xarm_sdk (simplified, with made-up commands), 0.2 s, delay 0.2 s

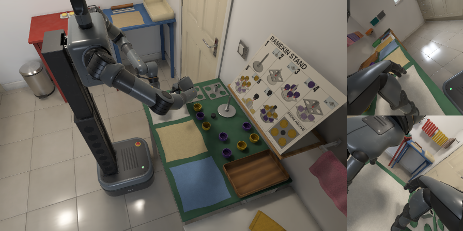R 473 -19 81, 1 1 -100, -4 100 1, 94, tips 17 -10 123, 28 100 125, 6 102 125, -17 101 121. L 318 -26 75, -1 0 -100, -2 100 0, 93, tips 17 8 123, 28 -100 125, 6 -102 125, -17 -101 121. Base. Camera 171 -1039 1148, 17 62 -77, 96 -27 -1
right.set_servo_cartesian([473.3, -18.7, 80.6, 179.7, 0.5, -177.6])
right.set_gripper_position(833)
right.move_thumb(17.0, -9.5, 122.8)
right.move_index(28.4, 99.9, 124.9)
right.move_middle(5.6, 102.3, 124.5)
right.move_ring(-17.5, 101.2, 121.1)
left.set_servo_cartesian([318.2, -25.6, 75.5, 179.8, -0.4, -178.8])
left.set_gripper_position(820)
left.move_thumb(16.9, 8.0, 123.2)
left.move_index(28.4, -99.9, 124.9)
left.move_middle(5.6, -102.3, 124.5)
left.move_ring(-17.5, -101.4, 121.1)
base.move(0.0, 0.0, 0.0)

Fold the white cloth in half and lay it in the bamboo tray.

right.set_servo_cartesian([473.8, -18.5, 45.1, 179.7, 0.6, -177.6])
right.set_gripper_position(636)
right.move_thumb(17.0, 2.2, 124.1)
right.move_index(27.1, 90.5, 124.8)
right.move_middle(5.6, 90.5, 124.5)
right.move_ring(-16.2, 90.4, 121.1)
left.set_servo_cartesian([317.3, -25.6, 40.0, 179.9, -0.4, -178.8])
left.set_gripper_position(626)
left.move_thumb(16.9, -2.7, 123.6)
left.move_index(27.1, -90.5, 124.8)
left.move_middle(5.6, -90.5, 124.5)
left.move_ring(-16.2, -90.6, 121.1)
